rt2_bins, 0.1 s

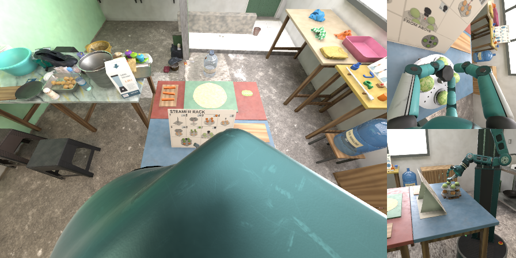R 116 -305 198, -12 -81 -57, -90 -16 41, 28, tips 0 -26 153, 12 7 148, -24 14 153. Base. Head -52 62. Camera 70 -50 914, 29 -37 -88, -79 -62 0

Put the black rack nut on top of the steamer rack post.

0 116 127 125 130 128 126 233 128 128 128 128 128 128 128 128 128 128 128 128 128 128
